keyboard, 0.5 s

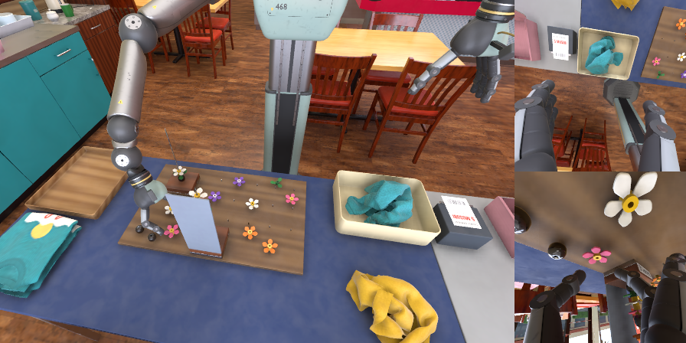R -272 654 401, 38 83 -40, 76 -4 65, 43, tips 0 -31 145, 23 98 134, 0 29 147, -23 103 129. L 450 279 533, 0 100 0, -99 0 10, 126, tips 0 76 145, 23 -74 147, 0 -74 147, -23 -74 147. Base. Camera 718, 0 72 69, 100 0 0

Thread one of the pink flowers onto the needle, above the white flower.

R> d1 f20 s4 x1
